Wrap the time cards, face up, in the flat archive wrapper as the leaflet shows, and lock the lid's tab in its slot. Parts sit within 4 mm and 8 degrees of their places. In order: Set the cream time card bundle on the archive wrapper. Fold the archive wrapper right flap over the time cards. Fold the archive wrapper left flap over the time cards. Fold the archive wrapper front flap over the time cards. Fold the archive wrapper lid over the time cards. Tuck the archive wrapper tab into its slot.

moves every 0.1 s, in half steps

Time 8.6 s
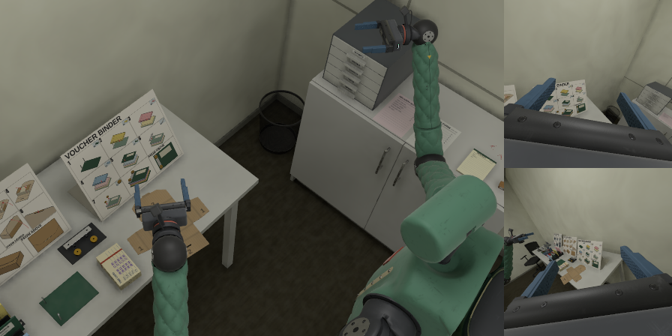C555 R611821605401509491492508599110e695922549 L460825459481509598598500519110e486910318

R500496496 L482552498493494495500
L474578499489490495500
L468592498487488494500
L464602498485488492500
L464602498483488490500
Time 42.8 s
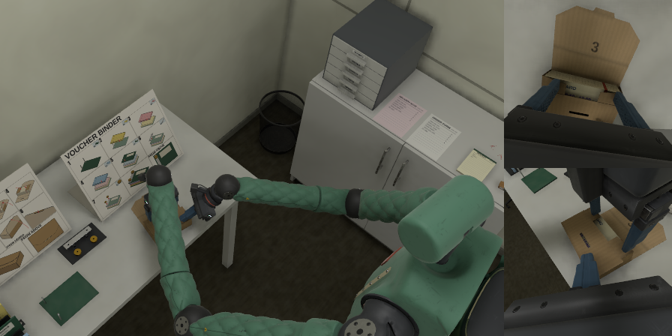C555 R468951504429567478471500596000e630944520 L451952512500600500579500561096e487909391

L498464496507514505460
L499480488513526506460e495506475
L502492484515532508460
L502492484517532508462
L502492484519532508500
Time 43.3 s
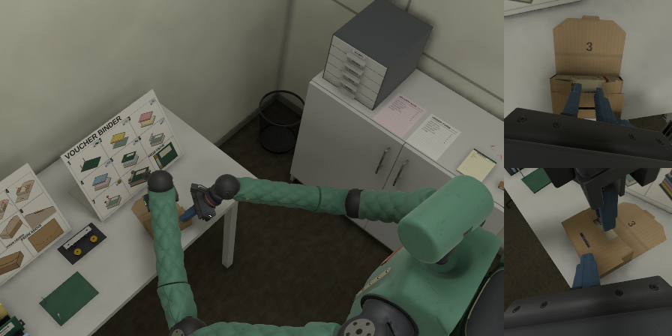C555 R468951504429567478471500596000e630944520 L450948510496599511590499543024e485910382

L502494484519532508500
L502494486517532508500
L503494488517532506500
L505494489517534506500
L506494487517532506500
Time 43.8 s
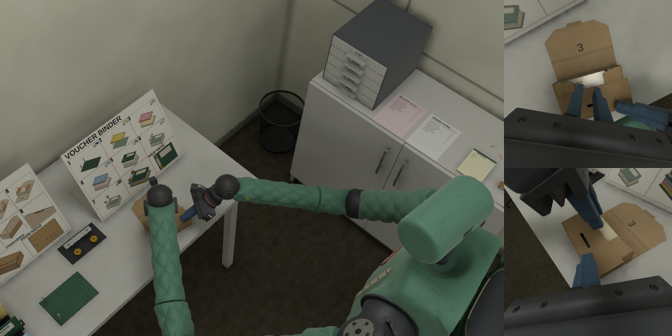C555 R468951504429567478471500596000e630944520 L451947506495595530599501512018e483912369

L505494489516532504500
L509496489516534502500
L509496489516534502500
L509498489516534502500e506512481
L511496491516534502500
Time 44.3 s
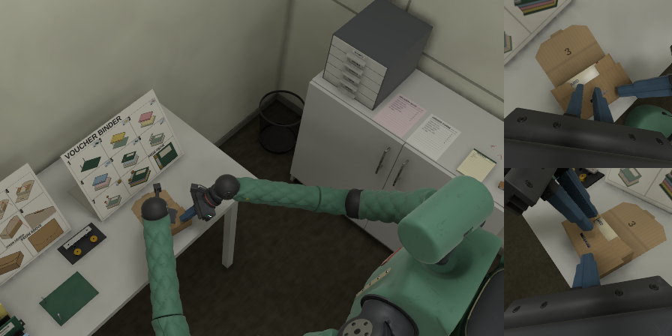C555 R468951504429567478471500596000e630944520 L452946503504590543598504482018e483913359

L513498491514534502500
L513498491514534500500
L513498491514536500500
L513500489514536500500
L513498491514536500500
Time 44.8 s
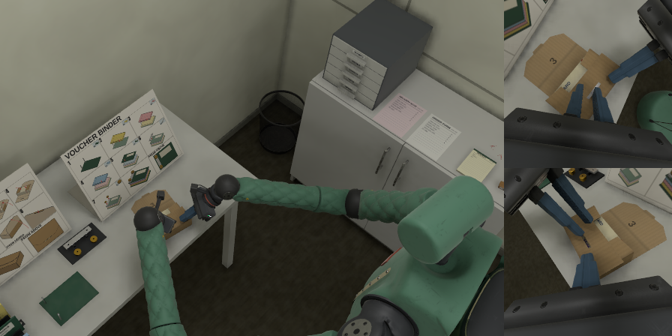C555 R468951504429567478471500596000e630944520 L455947501519584551588508453018e484914353

L515500492512536499500
L515500492512536499500
L515502490512536497500
L515502490512534497500
L515500490512536497500
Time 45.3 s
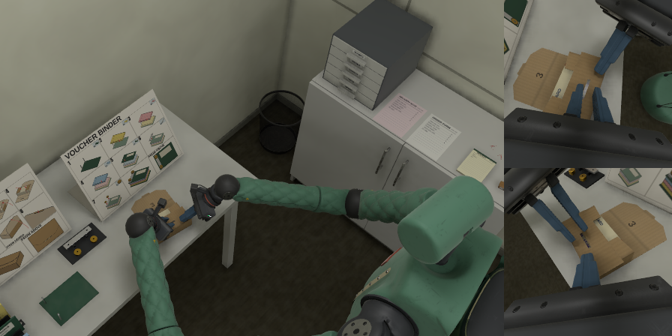C555 R468951504429567478471500596000e630944520 L458948498537578551569514429018e484915352

L515498490512536499500
L515498490512536499500
L515502490512536499500
L513502489512536499500
L513500489510532499500
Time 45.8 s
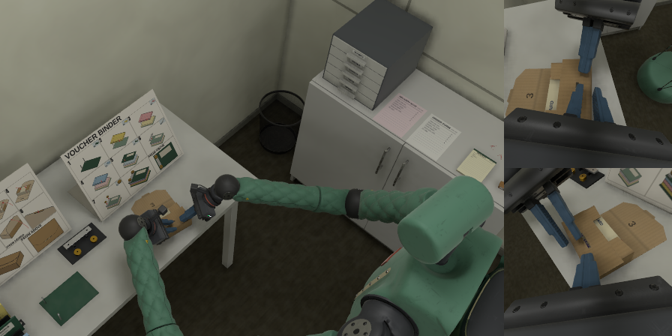C555 R468951504429567478471500596000e630944520 L461949495553572545543523413018e484915354

L511498493506520499500
L506498497
L502496498500502500500
L502496500
hold
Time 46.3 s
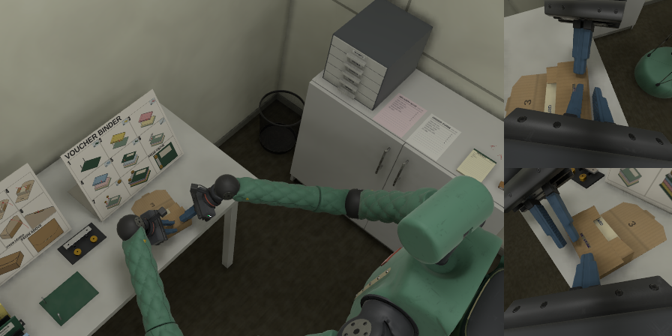C555 R468951504429567478471500596000e630944520 L462949494556571543538524411018e484915356

hold
hold
L502504500
L502508502
L500510502
L500508504
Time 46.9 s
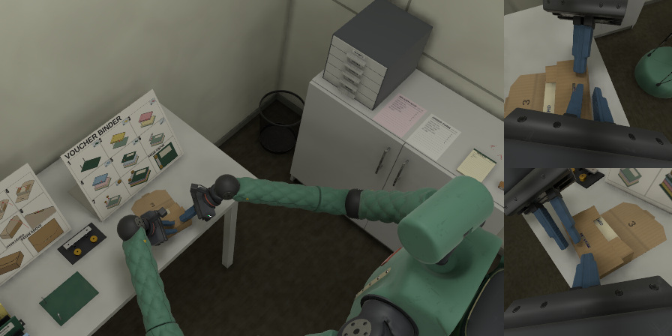C555 R468951504429567478471500596000e630944520 L462950495556571543538524411018e484915356

L497504506
L497500510
L497500506
L500502502e505506523
hold
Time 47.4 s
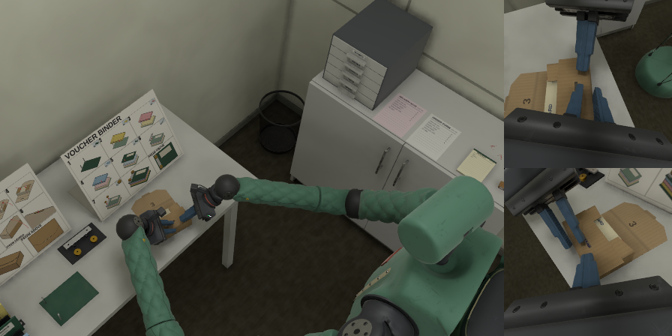C555 R468951504429567478471500596000e630944520 L461951496557571543537524410018e485916358

hold
R499484512
R493470529500502498500
R476470554502502498500
R458484572502500496500
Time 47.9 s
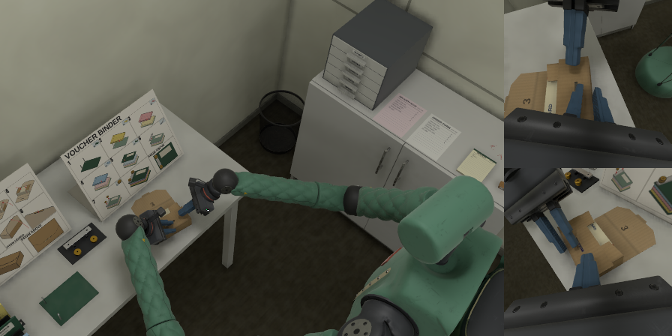C555 R466947509429568479471500596000e627941523 L461951496557571543538524410018e485916358

R446494584502500496500
R446500584500504496500e434460513
R448510587500510496500e437466503
R448520587502516496500e438470495
R452532583502522498500
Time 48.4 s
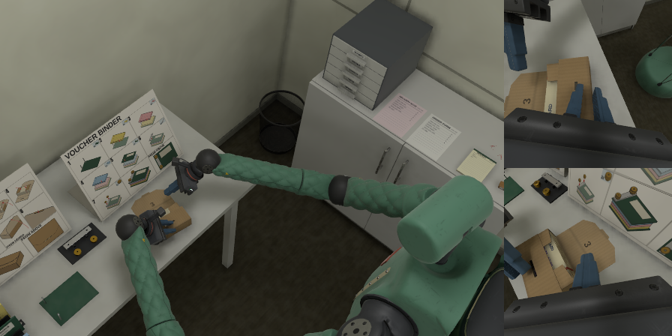C555 R451950532431571484477500597000e613932527 L461951496557571543538524411018e485916358

R459540578500528500500
R468536565500526500500
R477528546502520500500
R489514525
hold
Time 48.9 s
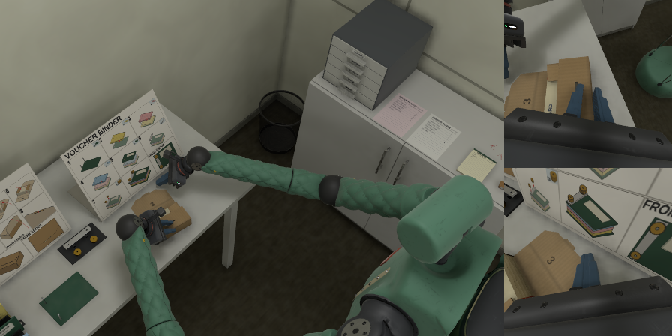C555 R443958546430571496494500600000e606929524 L461951496557571543538524411018e485916358

hold
hold
R504506498500502502500
R506516499500504502500
R504516496
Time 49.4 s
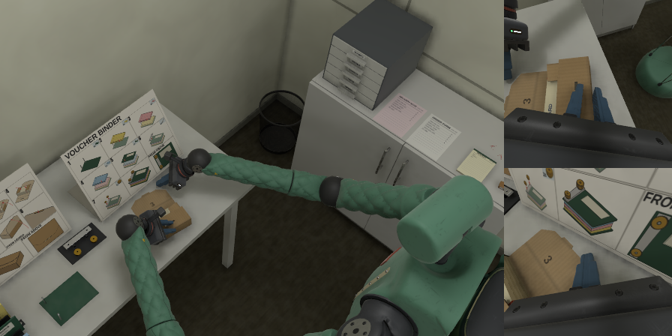C555 R443960546429570497496500600000e607930524 L461951496556571543538524411018e485916358

R503508494
R503502490500498500500
R505500489
R505498489500498500500
R505494493
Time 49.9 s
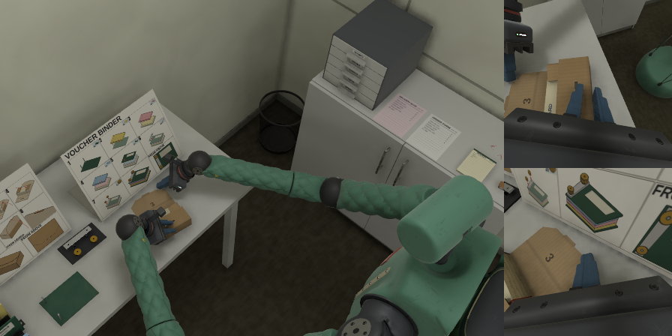C555 R444961545429570497495499600000e607931523 L461951496556571543538524411018e485916358

R503488494
R502484496
R502490502
R501500506498502500500
R501504506
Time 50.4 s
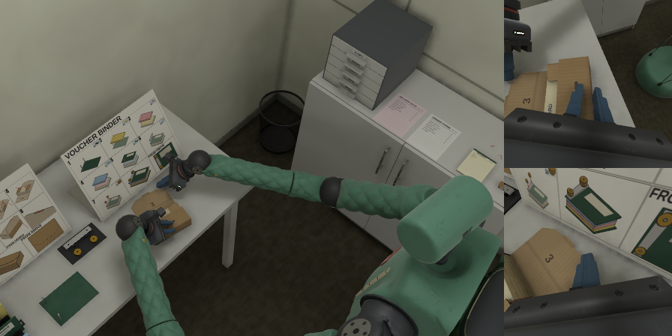C555 R443961545429571497496500600000e607931524 L461951496556571543538524411018e485916358

R502502502
R502500498
R503498492
hold
hold
R502496498500498500500
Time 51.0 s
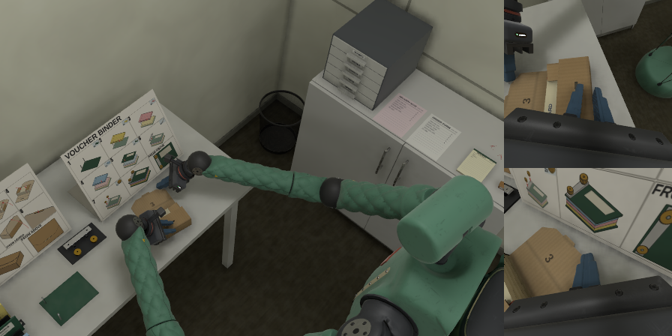C555 R443961545429571498496500600000e607931523 L461951496556571543538524411018e485916358

hold
hold
R502494496
R504490496
R504484496
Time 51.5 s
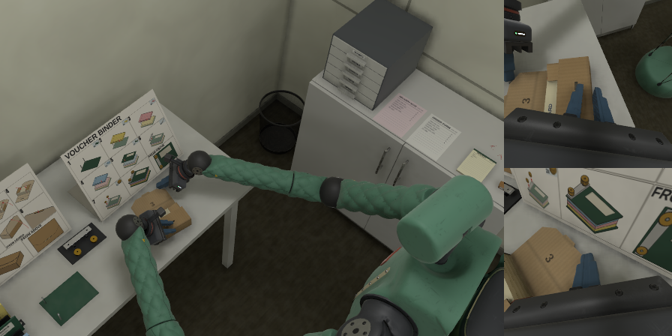C555 R444960544429571497496500600000e607931523 L461951496557571543537524410018e485916358

R505480494
R505474494500498500500e484494496
R505472493500496500500
R507466491498494500500
R507462489498494500500
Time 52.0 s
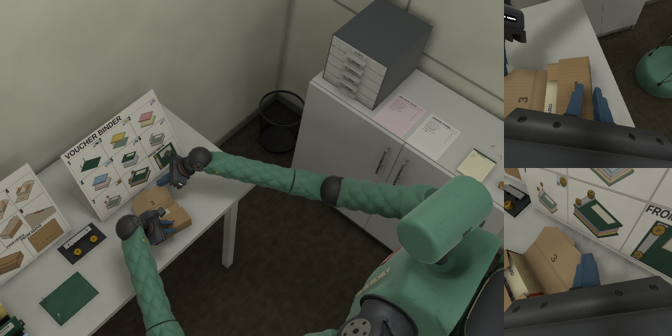C555 R444954543429571495493500600000e608930525 L461951496556571543538524410018e485916358

R510462487498492500500
R512464485500488500500
R512466483500488502500
R512472483500490502500
R509482489498492500500
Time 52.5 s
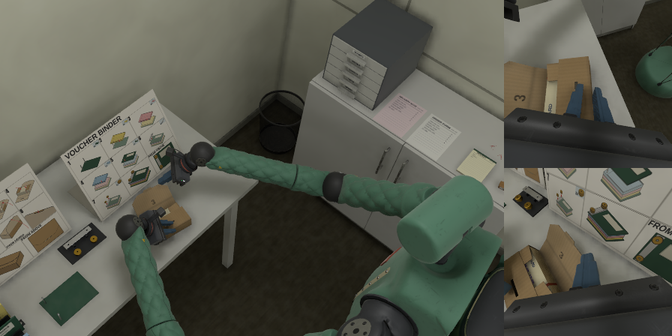C555 R447946540430570490485499599000e609929528 L461951496556571543538524411018e485916358

hold
hold
R502498498500500500500
hold
R504494496
R510482487500492500500
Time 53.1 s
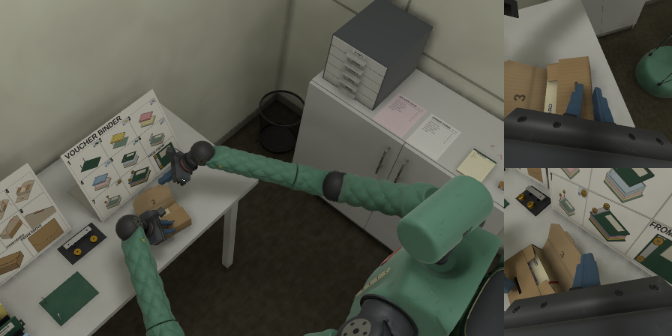C555 R447945539430571488483500599000e609928528 L461951496556571543538524410018e485916358

R517470476500482500500
R524466465500474500500
R529468459500470500500e497492506
R534476454498468500500
R534486450498468500500
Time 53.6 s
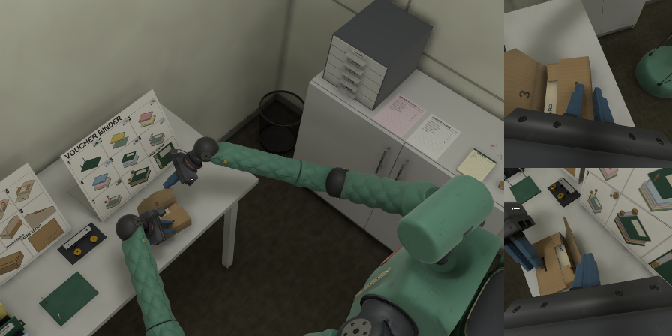C555 R453939529435571472460500592000e612927531 L461951496556571543538524411018e485916358

R529500443500472500500
R521512440500474500500
R517518442498480500500
R515516453498484500500
R512510469
